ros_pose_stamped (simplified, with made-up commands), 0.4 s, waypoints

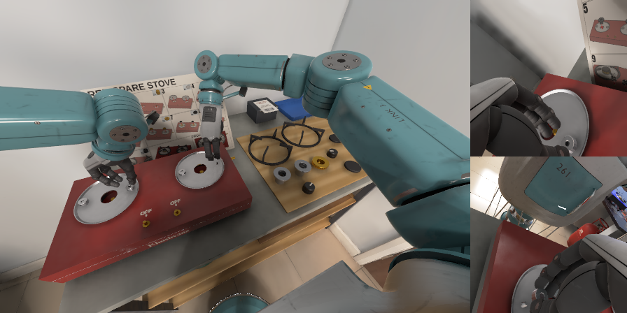R 510 -108 948, 0 0 -100, -87 49 0, 11, tips 15 32 124, 24 58 125, 6 59 126. L 510 142 942, 0 0 -100, -40 -92 0, 22, tips 15 -28 125, 23 -65 126, 7 -65 126. Base. Head -23 46. Camera 179 -31 1275, 64 -27 -72, -39 -92 0
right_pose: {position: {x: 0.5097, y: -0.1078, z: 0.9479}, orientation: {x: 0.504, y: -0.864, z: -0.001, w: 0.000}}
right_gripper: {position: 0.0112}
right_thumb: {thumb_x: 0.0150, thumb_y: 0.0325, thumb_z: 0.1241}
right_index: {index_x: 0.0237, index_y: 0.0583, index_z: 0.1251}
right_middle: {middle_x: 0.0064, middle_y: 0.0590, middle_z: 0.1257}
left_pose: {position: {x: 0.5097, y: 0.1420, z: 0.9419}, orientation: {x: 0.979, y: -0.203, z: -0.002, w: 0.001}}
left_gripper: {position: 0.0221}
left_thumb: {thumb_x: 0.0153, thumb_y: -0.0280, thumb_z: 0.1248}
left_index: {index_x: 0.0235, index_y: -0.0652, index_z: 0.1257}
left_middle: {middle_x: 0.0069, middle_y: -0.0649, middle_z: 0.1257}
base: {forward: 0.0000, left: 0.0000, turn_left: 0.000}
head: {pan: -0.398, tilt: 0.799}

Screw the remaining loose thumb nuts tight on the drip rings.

right_pose: {position: {x: 0.5106, y: -0.1088, z: 0.9257}, orientation: {x: 0.504, y: -0.864, z: -0.001, w: 0.000}}
right_gripper: {position: 0.0000}
right_thumb: {thumb_x: 0.0154, thumb_y: 0.0423, thumb_z: 0.1214}
right_index: {index_x: 0.0227, index_y: 0.0537, index_z: 0.1235}
right_middle: {middle_x: 0.0061, middle_y: 0.0533, middle_z: 0.1235}
left_pose: {position: {x: 0.5114, y: 0.1403, z: 0.9188}, orientation: {x: 0.979, y: -0.203, z: -0.002, w: 0.000}}
left_gripper: {position: 0.0217}
left_thumb: {thumb_x: 0.0154, thumb_y: -0.0279, thumb_z: 0.1248}
left_index: {index_x: 0.0240, index_y: -0.0655, index_z: 0.1258}
left_middle: {middle_x: 0.0069, middle_y: -0.0648, middle_z: 0.1256}
base: {forward: 0.0000, left: -0.0001, turn_left: 0.000}
head: {pan: -0.396, tilt: 0.800}
